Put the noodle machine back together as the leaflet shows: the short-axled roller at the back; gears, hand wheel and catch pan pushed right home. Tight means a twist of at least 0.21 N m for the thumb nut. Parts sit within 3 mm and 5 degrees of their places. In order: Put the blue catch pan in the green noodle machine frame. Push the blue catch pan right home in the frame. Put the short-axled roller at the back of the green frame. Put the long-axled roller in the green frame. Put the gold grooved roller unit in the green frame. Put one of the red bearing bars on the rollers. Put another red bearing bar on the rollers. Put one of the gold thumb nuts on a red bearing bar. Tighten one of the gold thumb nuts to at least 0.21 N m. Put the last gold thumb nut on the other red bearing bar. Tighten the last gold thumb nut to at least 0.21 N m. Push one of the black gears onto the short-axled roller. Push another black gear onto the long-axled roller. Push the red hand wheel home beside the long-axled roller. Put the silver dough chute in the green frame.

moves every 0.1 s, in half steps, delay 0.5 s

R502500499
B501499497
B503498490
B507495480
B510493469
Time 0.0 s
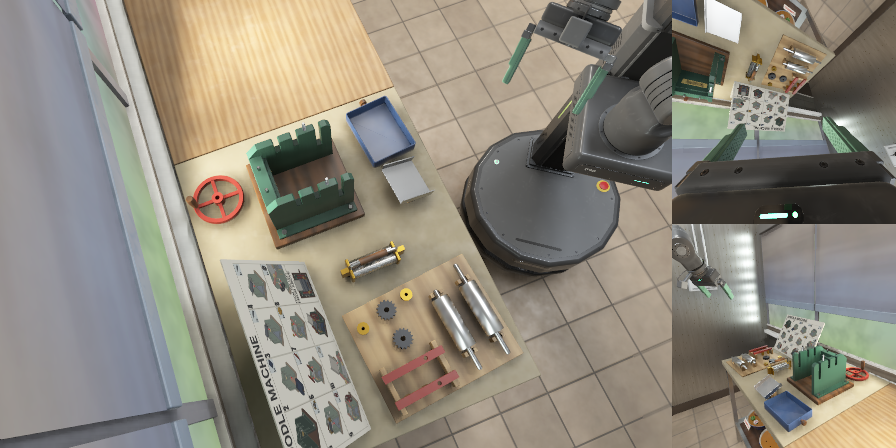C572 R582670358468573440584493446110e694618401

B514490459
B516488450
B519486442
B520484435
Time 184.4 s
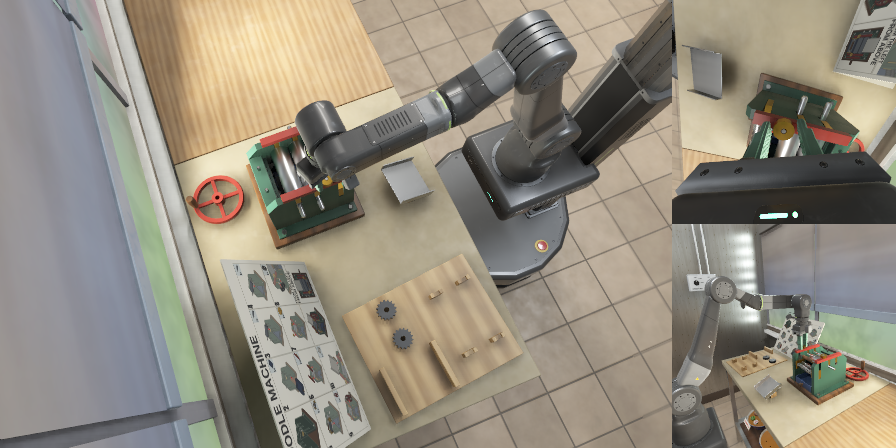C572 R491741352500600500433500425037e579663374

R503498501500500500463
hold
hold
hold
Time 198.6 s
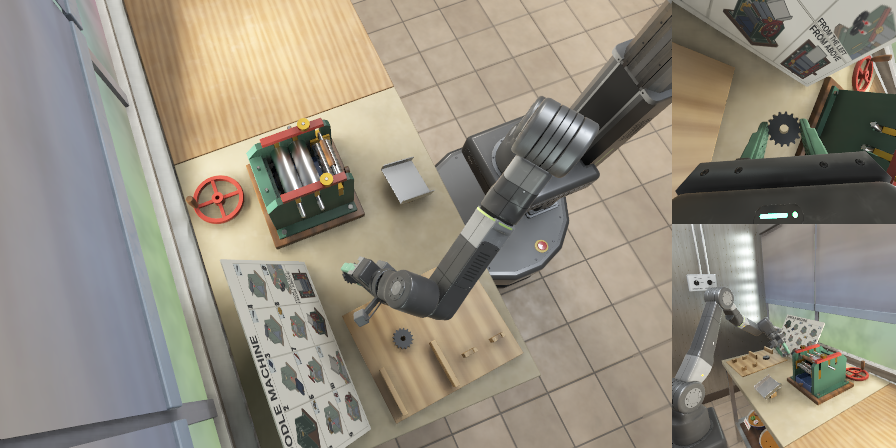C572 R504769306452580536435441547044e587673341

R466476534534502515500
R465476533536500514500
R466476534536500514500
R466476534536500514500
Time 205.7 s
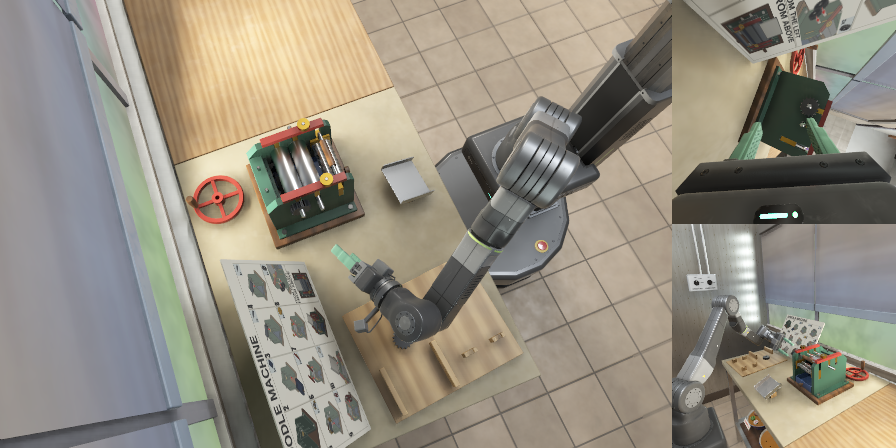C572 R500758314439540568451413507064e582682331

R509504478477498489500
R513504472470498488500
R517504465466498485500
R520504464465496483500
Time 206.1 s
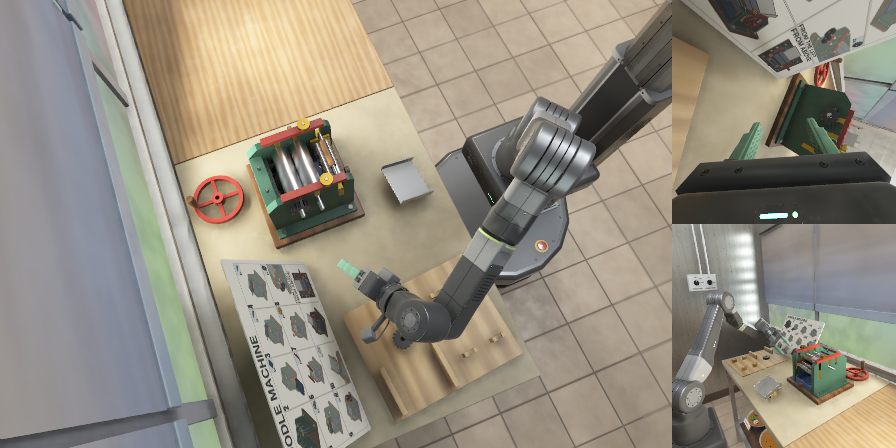C572 R504760306443562554441423526064e587678334

R524506462464496484500
R528506462464498484500
R535508463464498484500
R542510462464496484500
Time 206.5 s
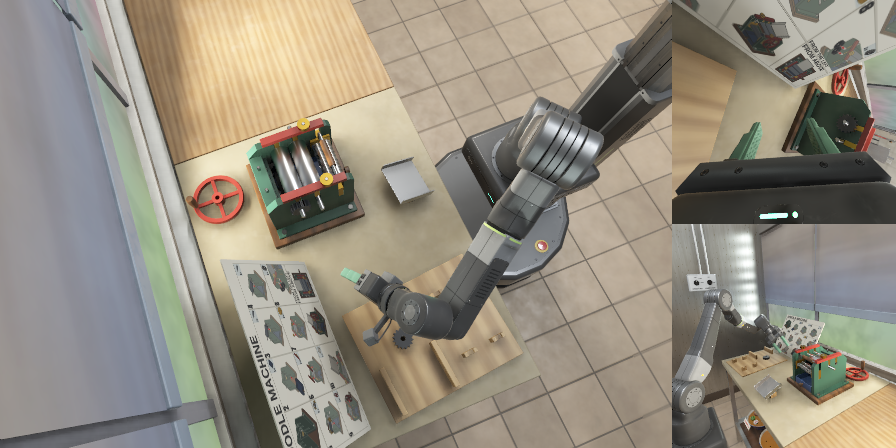C572 R507761299448575541435435539064e589675337

R551514464464496484500
R559516465465496483500
R568518465465496483500
R574522464464498484500
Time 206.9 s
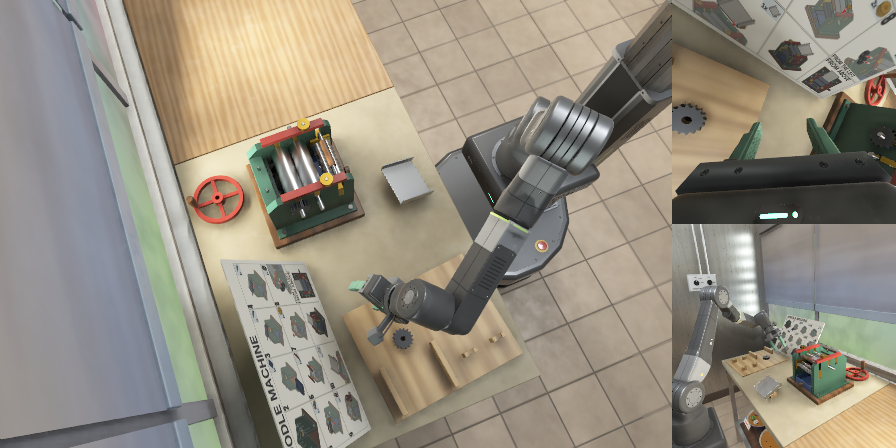C572 R512763291458589518427455552064e592671341

R567530468468498484500
R552536470474498488500
R525534479485498492500
R506526490
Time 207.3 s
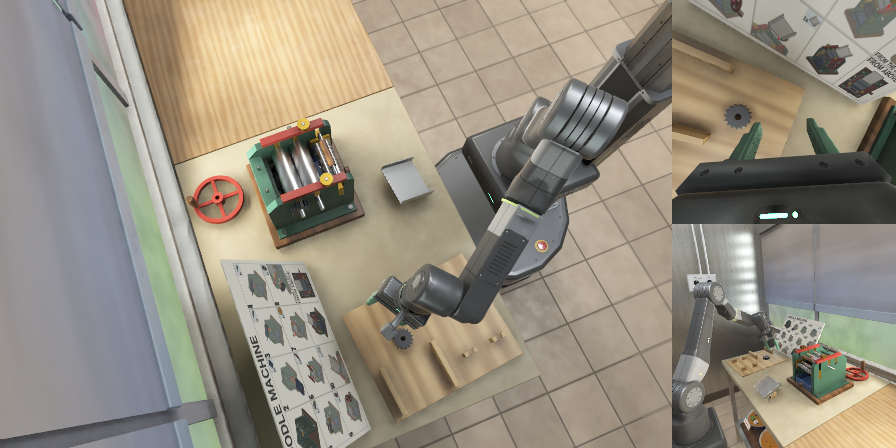C572 R523766282468595493422478558064e596667346

R499514498
hold
R501498502
hold
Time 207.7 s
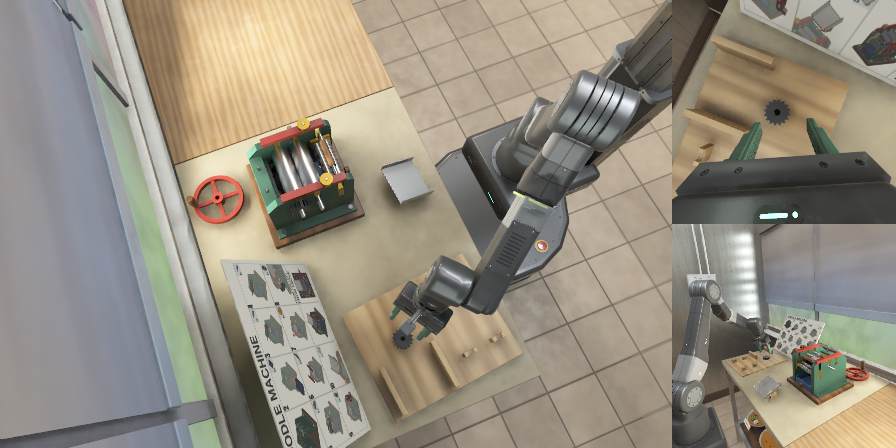C572 R536774275478594472420499560064e599665348

hold
hold
hold
hold
R497514493
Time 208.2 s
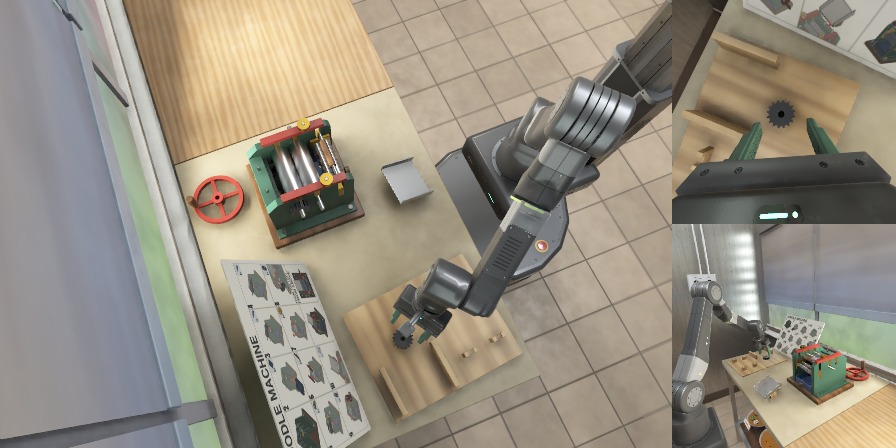C572 R536776274479594472420500560064e598666346

R493530481500498500500
R493534481
R494528487
R496522495
R496516497
R499508498
hold
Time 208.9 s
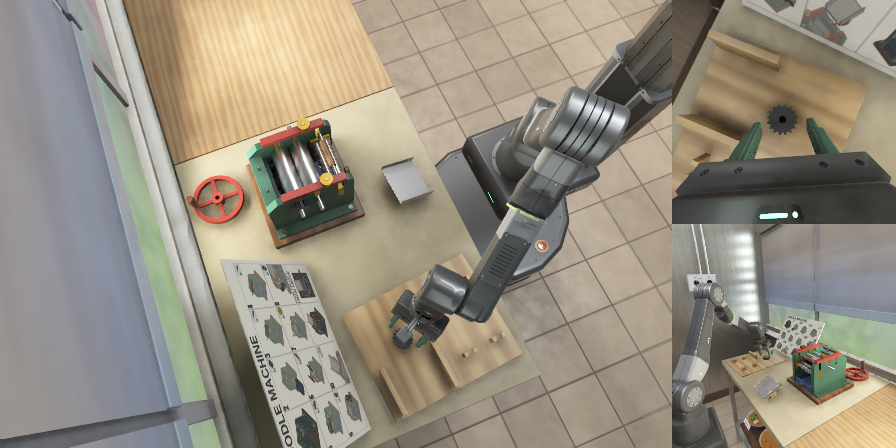C572 R535781272479594472419500559064e596668343

hold
R502496504498500501460
R500498504498500501460
R499498503500500500460
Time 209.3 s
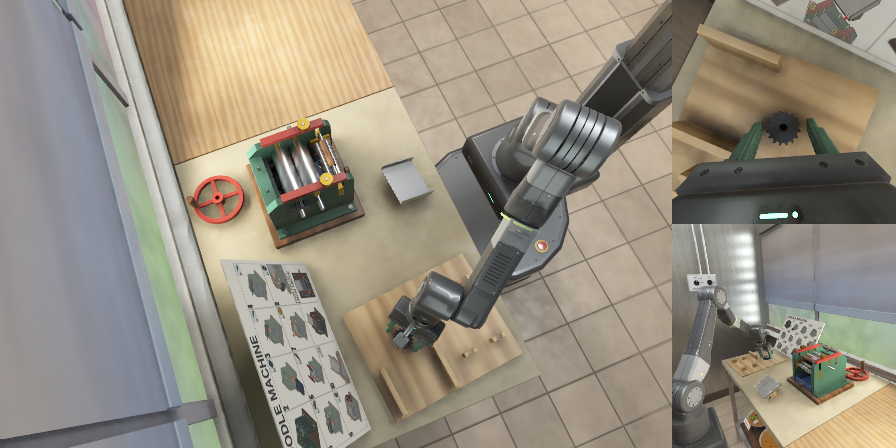C572 R534785270479594472419500559064e594671339

R501498502500500500460
R501498502500500500490
R502498504500500500490
R501498502500500500490
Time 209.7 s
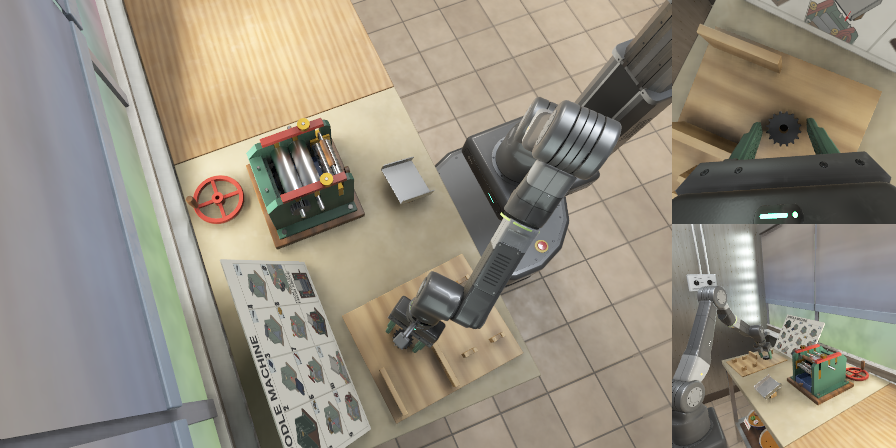C572 R534786270479593471419500559064e594671339

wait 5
R497470508504500503500
R491446518509500505500
R480446532520502508500
R469466546529504515500
R464478555535504517500
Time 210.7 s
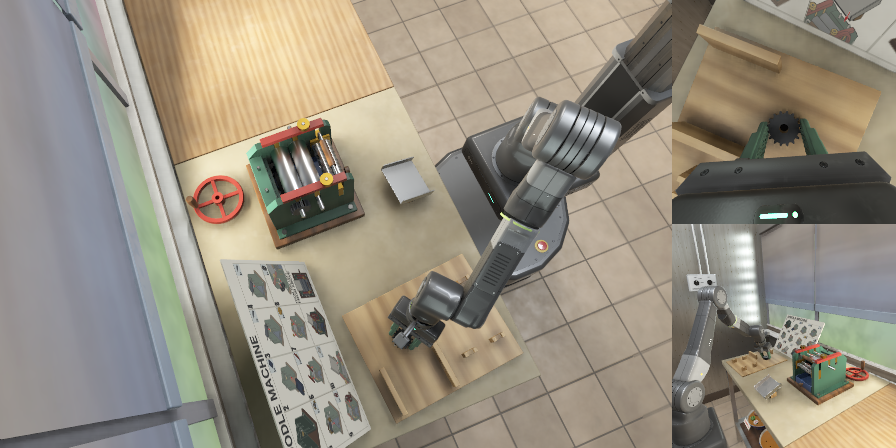C572 R534785270479593471419500559045e594671339

R465482557535502517500
R464482555535502517500
R464482555535504517500
R463480556535504517500
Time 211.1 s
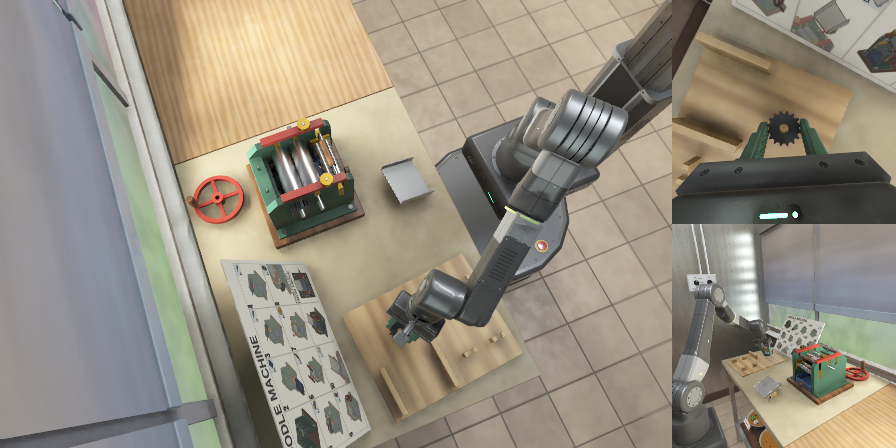C572 R532778273476595478419493559045e596669342

R464480555535502517500
R466480554534502515500
R471482550531502514500
R478486537524502513500
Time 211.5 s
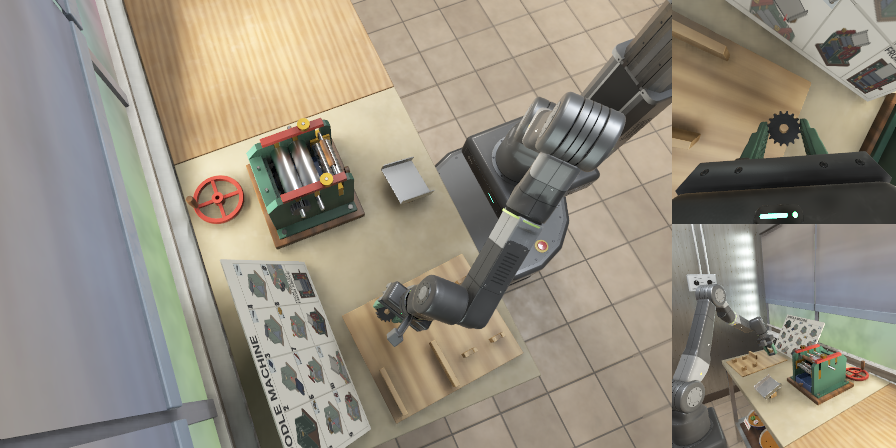C572 R524774285464593503423469555045e595669342

R484488528518502509500
R480486532520502510500
R473482542526502512500
R468480549529502515500
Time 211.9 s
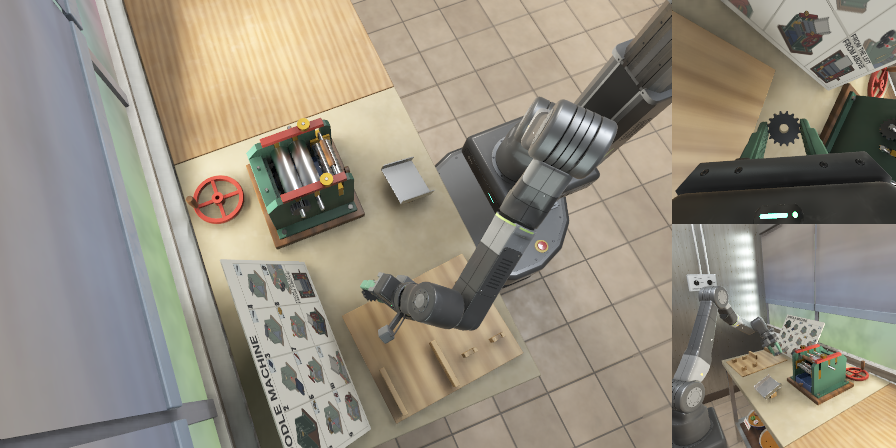C572 R516770296454585526429447546045e593671340

R466476554533502517500
R466476554535502517500
R467476551535502517500
R467474551535504517500
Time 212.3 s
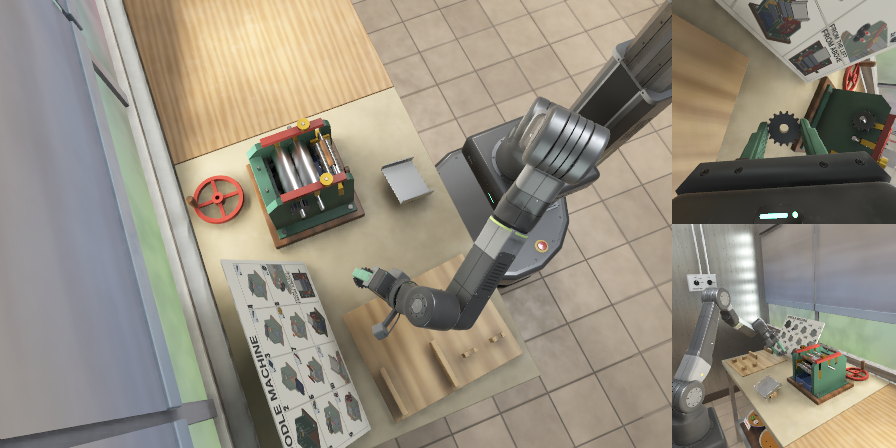C572 R510767304448574543435433536045e591673338

R469476551535504517500
R467474551535502517500
R467474551535502517500
R468476553529502515500
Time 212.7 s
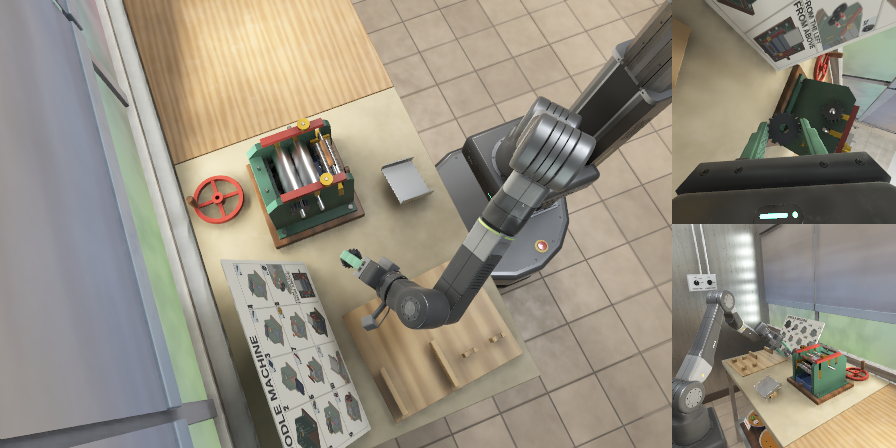C572 R504763313441558557443421521045e587676336

R471482554526502512500
R480488545
R488496530
R496496515
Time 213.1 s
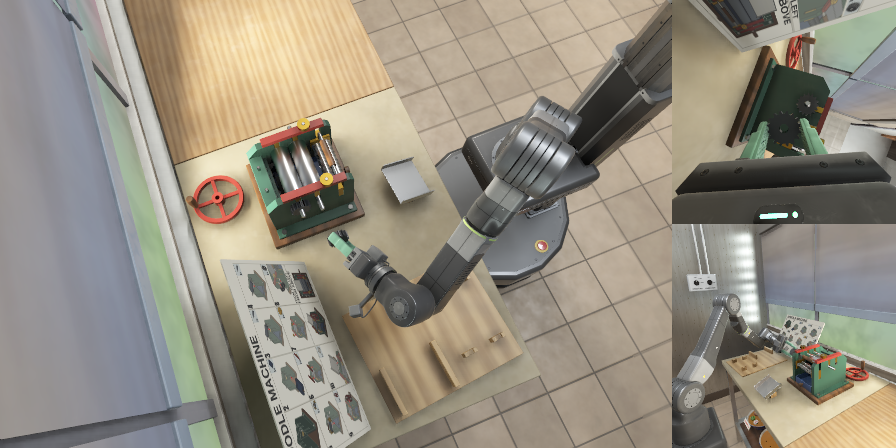C572 R495757325437530571454411498045e580680335

R498498505501500502500
R501498502
hold
hold
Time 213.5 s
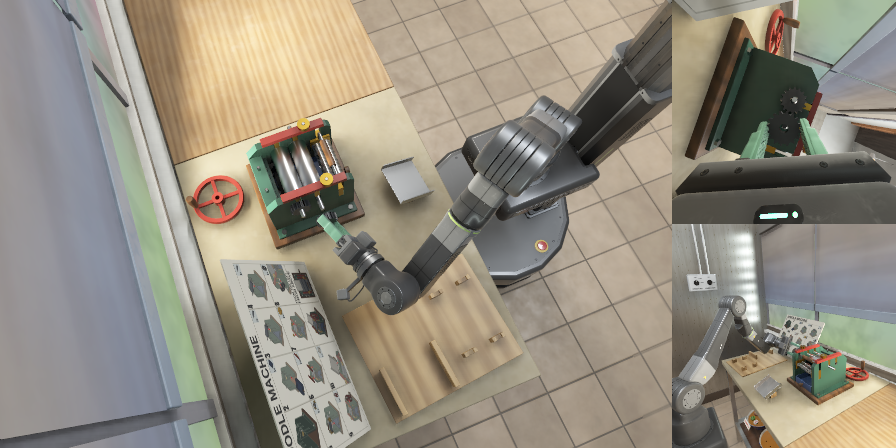C572 R490754335436515575460409485045e574683337

hold
hold
hold
R500498504
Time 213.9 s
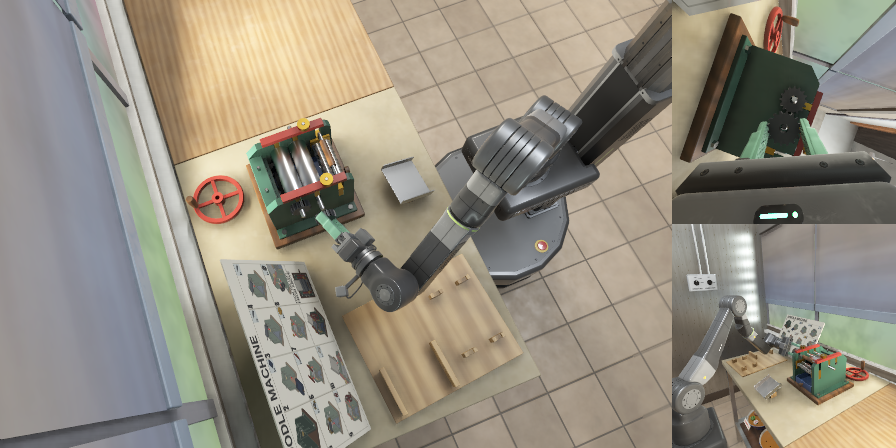C572 R489754336436515575461409485045e573683338

R499498507
R496498511
R497498512
R497498512
R497496512
R497498512
R497498512
R497498512500498500500
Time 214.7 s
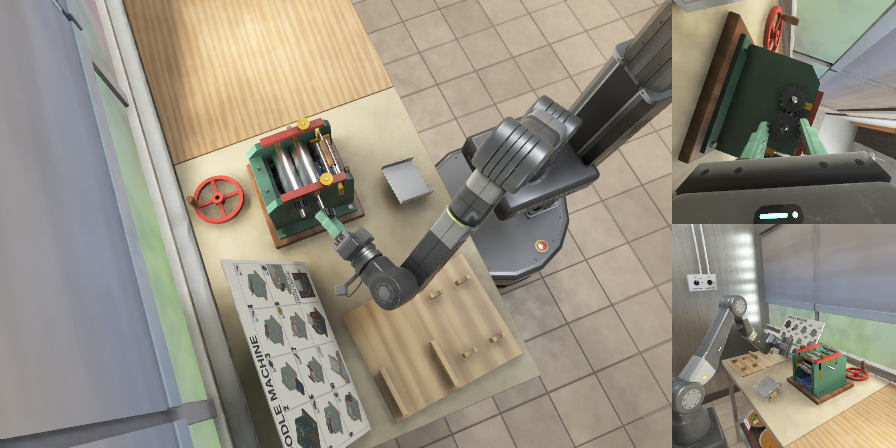C572 R489754337436515576461409485045e573683338

R497498512
R497498512
R497498512
R497498512
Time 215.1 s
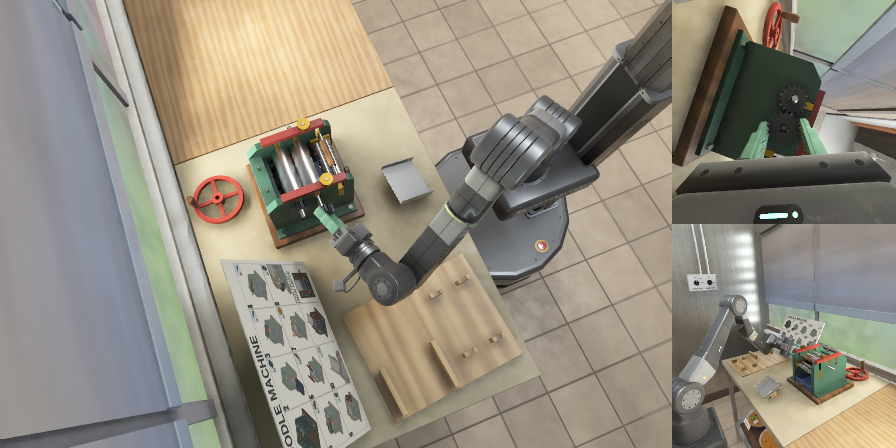C572 R488754339436515575461409485045e572682340

R497498512
R497498512
R497498512
R497498512
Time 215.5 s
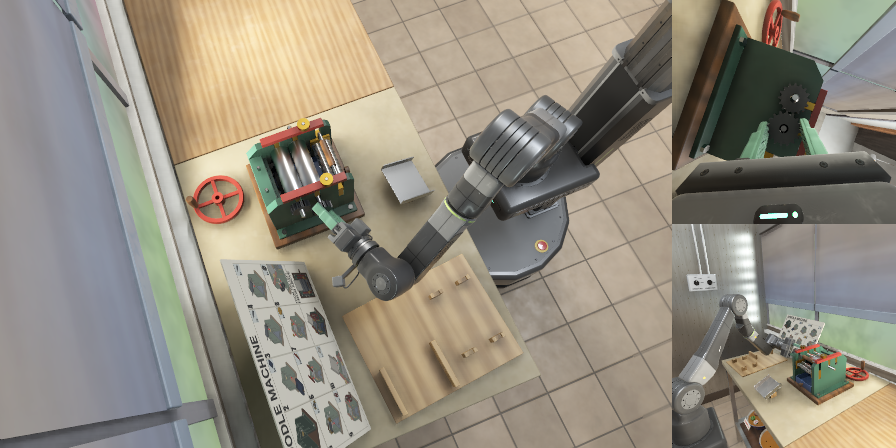C572 R487754342436515575461409485045e572681341

R496496511
R498496510
R498498510
R498498510
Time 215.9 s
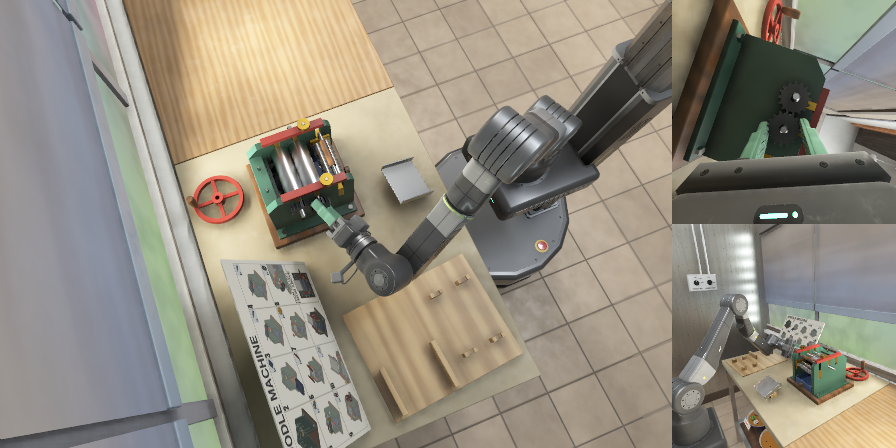C572 R486754344435515575461409485045e571681342

R498498510
hold
hold
R502498504
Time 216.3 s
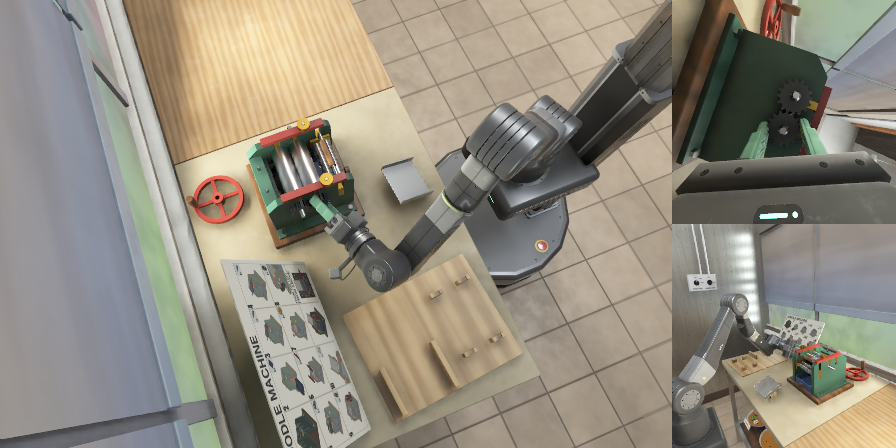C572 R485754346436515575461409485045e571680344

hold
hold
R500498504
R501498502
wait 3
R501498502500500500511
hold
hold
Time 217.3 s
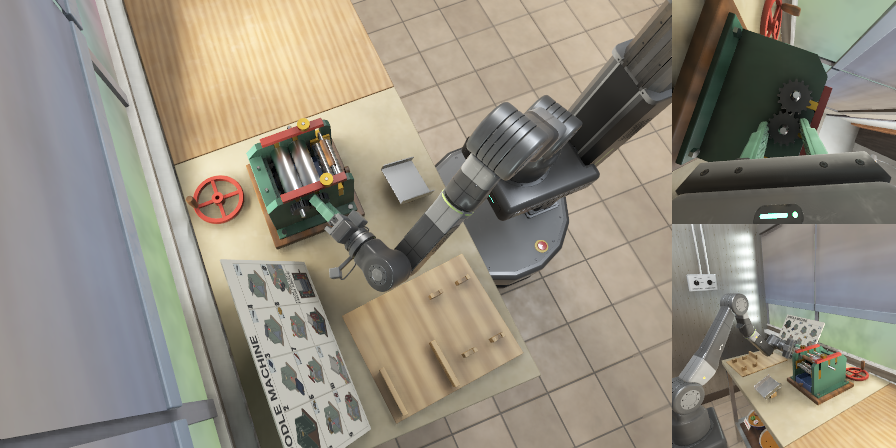C572 R485754346435515575461409485045e571680344

hold
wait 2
R514496489
R529492473
R534490466
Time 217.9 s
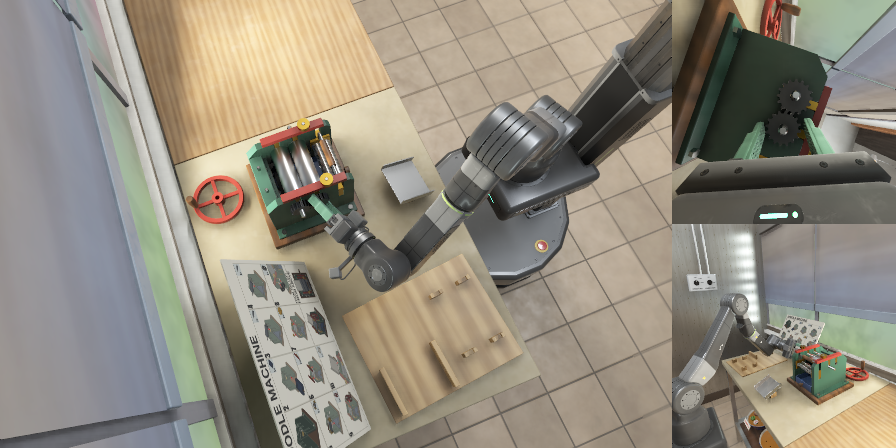C572 R485754346436515575461409485056e571680344

R533490466
R525492474
R516494483
R506498495
hold
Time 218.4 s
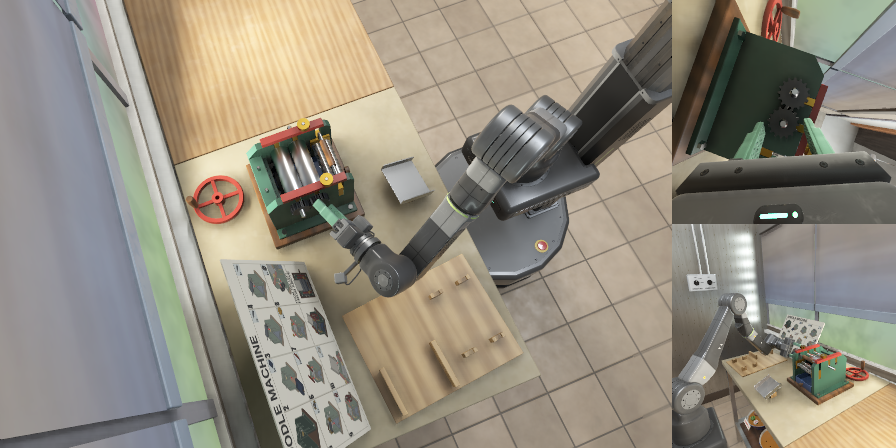C572 R489753342435515575461409484056e573680342

hold
hold
R503496501
R503488501e500490500
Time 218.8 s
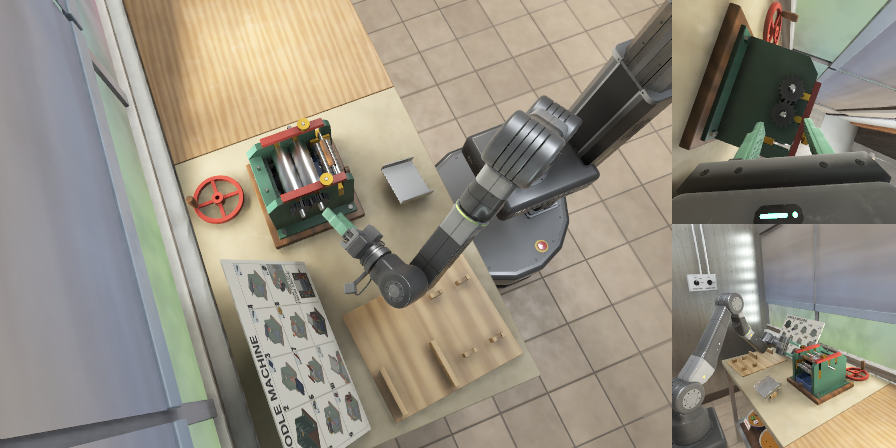C572 R494752337435515575461409485056e576679339

R501476502e499478498
R501464502e497466499
R501456502e500458500
R501446502e502454504
R501448502e502454504
R502452504e501456502
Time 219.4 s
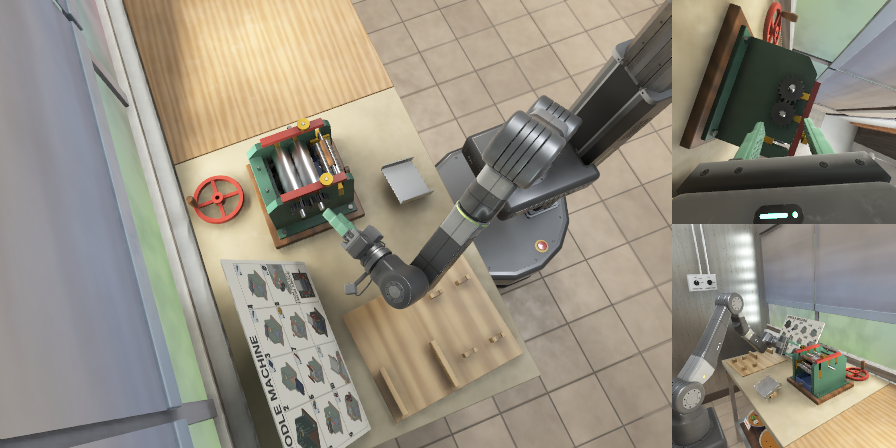C572 R494751337436515575461409484056e577679339

R501456502e500458500
R501458502e499460498
R501458502e499460498
R502458504e500458500
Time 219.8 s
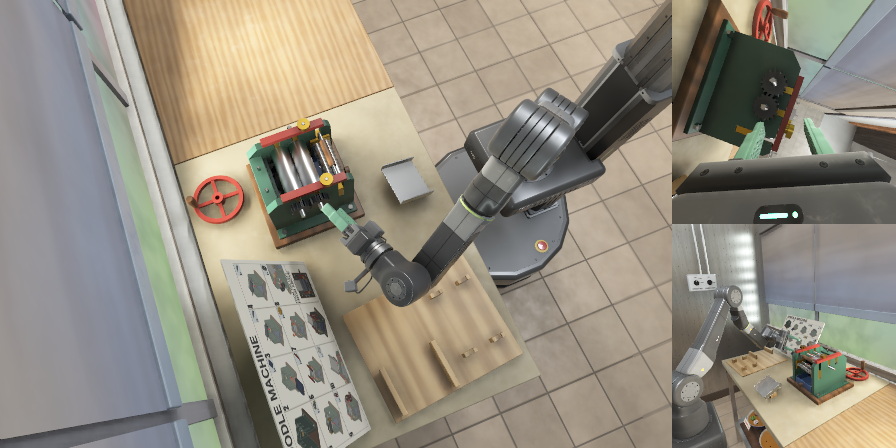C572 R494743337435515575461409484056e577670340

R502456504e500458500
R501456502e500458500
R501456502e499460498
R501458502e499460498
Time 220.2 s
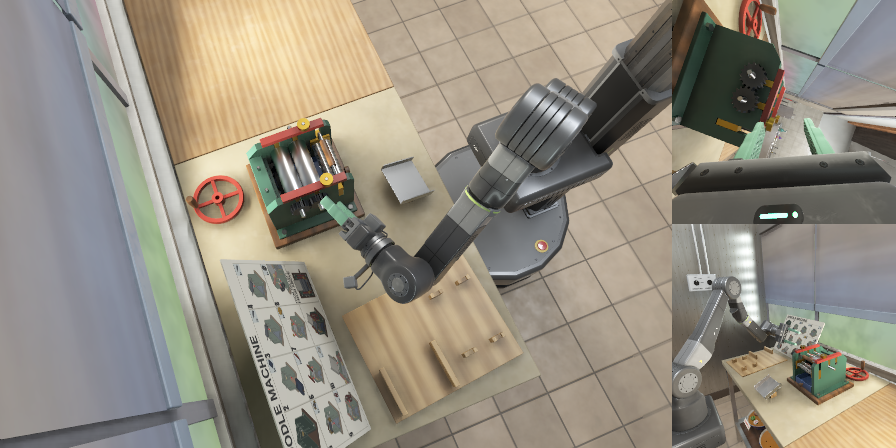C572 R494732337436515575461409484056e577661340

R501458502e499460498
R501460502e499460498
R504458503e500460500
R504458503e500460500
